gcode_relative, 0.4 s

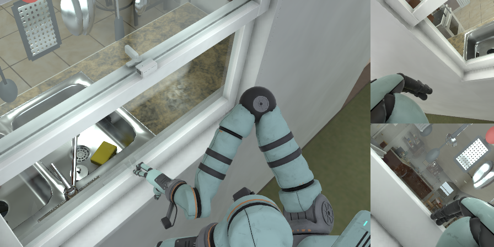R 413 -379 1196, 35 -35 -87, 62 -61 49, 81, tips 13 -11 103, 18 85 106, 3 86 106. L 343 -29 1541, 0 0 -100, -100 0 0, 81, tips 13 10 103, 18 -89 104, 3 -89 105. Camera 369 188 2188, -5 -62 -78, -100 1 6

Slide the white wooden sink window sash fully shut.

T1 G91 G1 X-26.9 Y26.7 Z49.3 A5.8 B5.8 C0.3 S80.6
T1 M100 (index) 0.0 9.6 -2.1
T1 M100 (middle) -0.6 12.7 -1.0
T2 G91 G1 X-0.7 Y0.0 Z0.3 A0.1 B0.1 C0.0 S80.6
